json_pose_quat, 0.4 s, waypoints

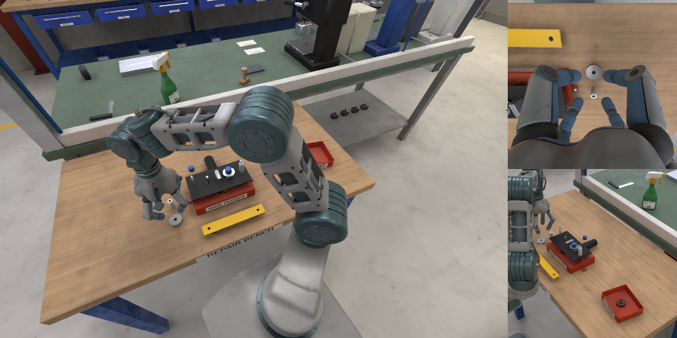R 440 176 105, 0 0 -100, 77 64 0, 58, tips 0 -38 157, 38 0 158, 0 38 158, -38 0 157. Base. Camera 7 126 687, 56 -31 -76, -48 -88 0
{"arm": {"position": [0.440, 0.176, 0.105], "rotation": [0.001, -0.423, -0.906, 0.002], "gripper": 0.058, "thumb": [0.000, -0.038, 0.157], "index": [0.038, 0.000, 0.158], "middle": [0.000, 0.038, 0.158], "ring": [-0.038, 0.000, 0.157]}, "base": [0.000, 0.000, 0.000]}

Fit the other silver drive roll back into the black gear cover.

{"arm": {"position": [0.439, 0.182, 0.022], "rotation": [0.001, -0.423, -0.906, 0.000], "middle": [0.000, 0.038, 0.157]}}
